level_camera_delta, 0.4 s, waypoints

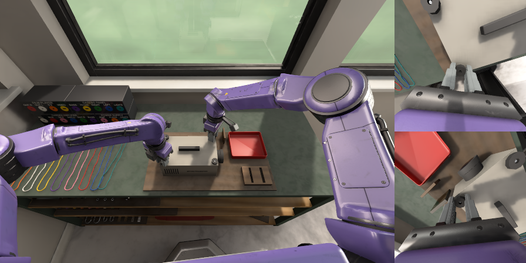R 71 601 450, 0 100 0, -50 1 -86, 24. L -141 601 327, 0 100 0, 86 0 -51, 23. Base. Head -6 52. Camera 730, 0 78 62, 100 0 0

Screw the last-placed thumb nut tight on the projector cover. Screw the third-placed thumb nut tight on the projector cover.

R500500500500502500510 L500500500500504500511
